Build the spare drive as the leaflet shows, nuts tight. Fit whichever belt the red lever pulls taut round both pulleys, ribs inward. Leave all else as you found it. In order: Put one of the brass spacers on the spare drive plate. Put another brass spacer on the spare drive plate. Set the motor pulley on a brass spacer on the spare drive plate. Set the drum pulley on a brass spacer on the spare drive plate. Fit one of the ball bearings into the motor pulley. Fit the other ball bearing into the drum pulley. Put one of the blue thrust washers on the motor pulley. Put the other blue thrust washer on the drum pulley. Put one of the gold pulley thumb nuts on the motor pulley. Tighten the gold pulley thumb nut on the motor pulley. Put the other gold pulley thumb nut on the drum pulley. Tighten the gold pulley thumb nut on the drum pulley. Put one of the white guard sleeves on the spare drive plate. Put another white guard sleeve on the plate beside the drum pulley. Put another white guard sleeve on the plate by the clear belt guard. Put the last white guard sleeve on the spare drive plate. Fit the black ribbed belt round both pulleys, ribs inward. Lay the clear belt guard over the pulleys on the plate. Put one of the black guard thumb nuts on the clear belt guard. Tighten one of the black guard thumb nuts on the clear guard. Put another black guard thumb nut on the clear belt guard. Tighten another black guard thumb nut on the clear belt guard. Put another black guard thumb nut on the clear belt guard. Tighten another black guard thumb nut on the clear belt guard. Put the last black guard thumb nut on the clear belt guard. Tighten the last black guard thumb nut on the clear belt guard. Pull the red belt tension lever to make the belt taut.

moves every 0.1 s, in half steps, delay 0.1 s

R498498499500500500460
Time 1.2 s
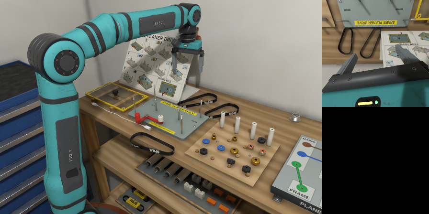C531 R525609510500600500411500547110

R499490497500500500460
R501478494500502500460
R509472475500504500460
R521474452500508500470
R537484420500514500500
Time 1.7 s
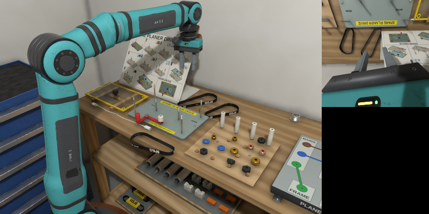C531 R527607507500600500412500548032

R552490389500520500500
R562494367501524498500
R568496354501526498500
R570498351498528499500
R572498350498528499500
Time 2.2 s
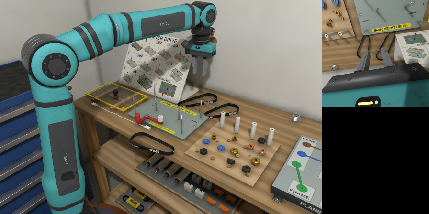C531 R537606487500600501419499559032

R572496350498528499500
R573498348498528499500
R571500349498528499500
R571504349498528499500
R566520360498526499500
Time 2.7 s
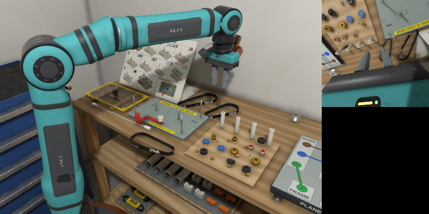C531 R552606458500600501432499573032

R557542376498522499500
R543568405498518499500
R529590434
R516600461
R506604481
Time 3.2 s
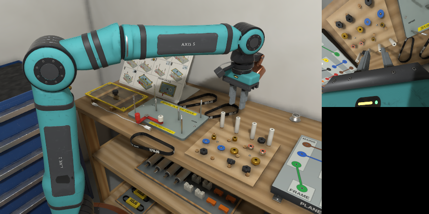C531 R562617437500600500442500582032

R502602492498502499500
R499602497
R498592499
R498576499
R497550498
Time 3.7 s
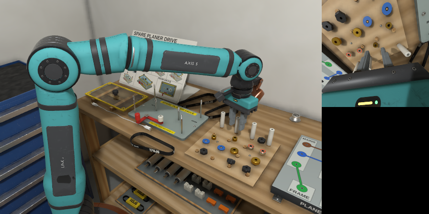C531 R563637436500600499443500582032

R497526498
hold
hold
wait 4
R496494500
hold
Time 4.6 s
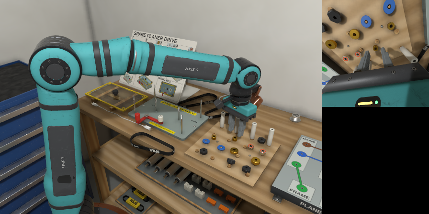C531 R562642436500600499443500582032

hold
hold
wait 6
R498514499
R498530499
R498542499
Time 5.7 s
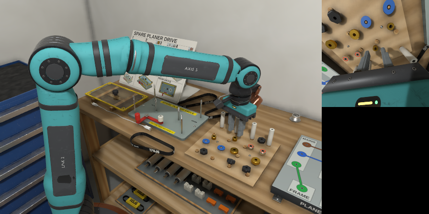C531 R562642436500600499443500582032

R498542499
R498528499501500498500
R498516499
hold
hold
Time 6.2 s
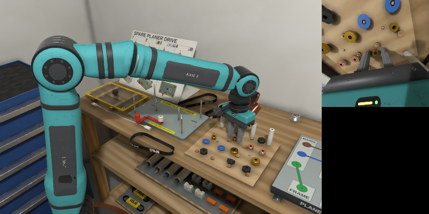C531 R562649436500600500443500582032

hold
hold
R498496499500500500468
hold
hold
hold
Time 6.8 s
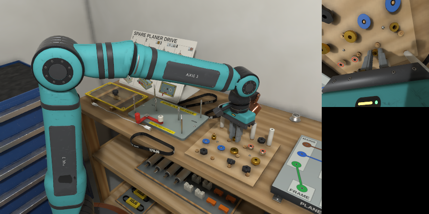C531 R563649436500600500443500582017

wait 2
R496482500
R496460500
R495420501
R487386506
R464368526
R435372545500502500500
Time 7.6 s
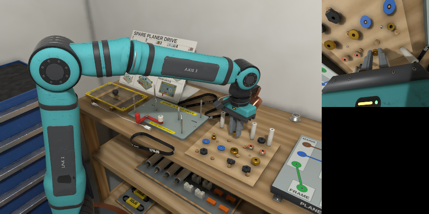C531 R562637436500600500443500582017

R404406571
R382440589500504500500
R366472601502504501500
R361488605502504501500
R359496606502504501500
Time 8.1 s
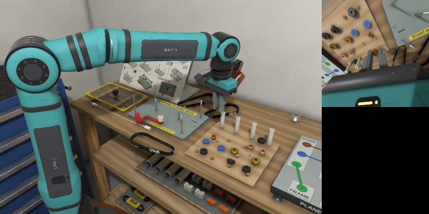C531 R543623451501600499445501583017

R359498606502506501500
R359500606
R358500607502506501500
R358500607
R359500606502504501500
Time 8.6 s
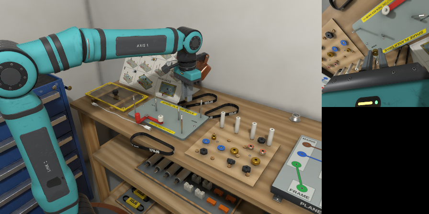C531 R516622472501600500447501585017

R366500601502504501500
R376502592502504501500
R403512573501504503500
R429524551
R460536530
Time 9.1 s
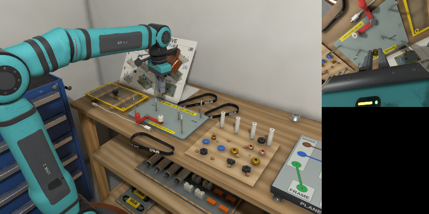C531 R493623488501600500449501586017

R480542514
R493534505
hold
hold
hold
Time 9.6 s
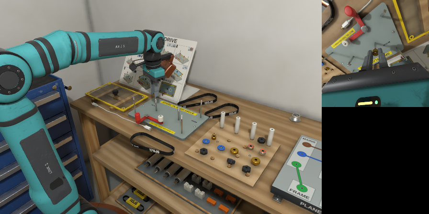C531 R489630492500600500450500587017

hold
hold
hold
R499498497
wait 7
R500508500
R502518501
R503526499
R501530498
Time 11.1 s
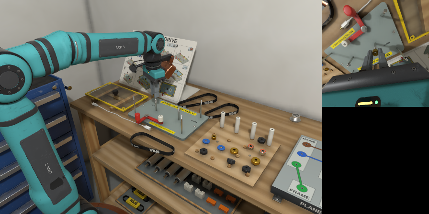C531 R489631492500600500450500587017

R499530497
R498532499
R500524500
R500516500
R498506499
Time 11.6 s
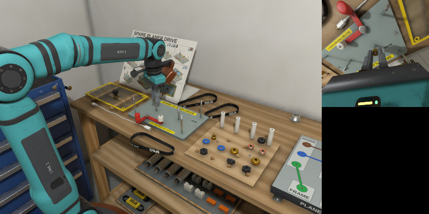C531 R489638492500600500450500587016

hold
R497500498
hold
R499498497
hold
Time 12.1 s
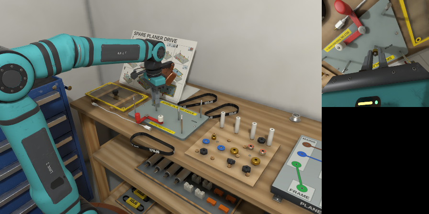C531 R489638492500600500450500587016

R501498498
hold
R500500500
R498502499
hold
hold
